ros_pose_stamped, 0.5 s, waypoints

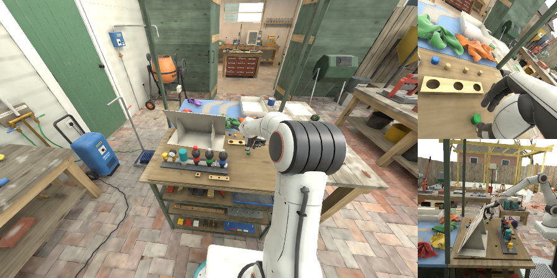R 726 -33 73, 3 -2 -100, 81 -58 3, 36, tips 22 38 177, 33 95 178, 9 95 178, -14 57 94, -31 56 84. Base. Head 6 40. Camera 27 166 712, 76 9 -64, 11 -99 0
pose: {position: {x: 0.7260, y: -0.0328, z: 0.0730}, orientation: {x: 0.890, y: 0.455, z: 0.008, w: 0.015}}
gripper: {position: 0.0360}
thumb: {thumb_x: 0.0215, thumb_y: 0.0379, thumb_z: 0.1768}
index: {index_x: 0.0332, index_y: 0.0951, index_z: 0.1781}
middle: {middle_x: 0.0092, middle_y: 0.0952, middle_z: 0.1780}
ring: {ring_x: -0.0138, ring_y: 0.0566, ring_z: 0.0937}
little: {little_x: -0.0306, little_y: 0.0556, little_z: 0.0841}
base: {forward: 0.0000, left: 0.0000, turn_left: 0.000}
head: {pan: 0.113, tilt: 0.692}

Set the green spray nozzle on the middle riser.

pose: {position: {x: 0.7258, y: -0.0314, z: 0.0719}, orientation: {x: 0.890, y: 0.455, z: 0.008, w: 0.015}}
gripper: {position: 0.0361}
thumb: {thumb_x: 0.0214, thumb_y: 0.0380, thumb_z: 0.1768}
index: {index_x: 0.0332, index_y: 0.0956, index_z: 0.1774}
middle: {middle_x: 0.0092, middle_y: 0.0952, middle_z: 0.1781}
ring: {ring_x: -0.0139, ring_y: 0.0569, ring_z: 0.0930}
little: {little_x: -0.0304, little_y: 0.0555, little_z: 0.0839}
base: {forward: 0.0001, left: 0.0002, turn_left: 0.000}
